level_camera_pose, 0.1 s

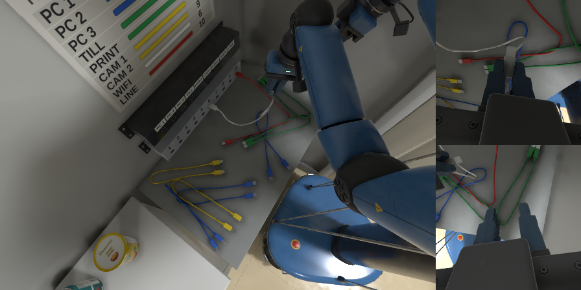R 239 408 476, -46 87 14, 29 0 96, 28. L 103 482 406, -21 97 9, 97 21 -6, 13. Base. Camera 1464, -11 90 43, 99 13 0
R560602369454587514529500596028 L526620351479597509597521494013 B500500500

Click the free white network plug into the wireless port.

L522617355474595515595523521000
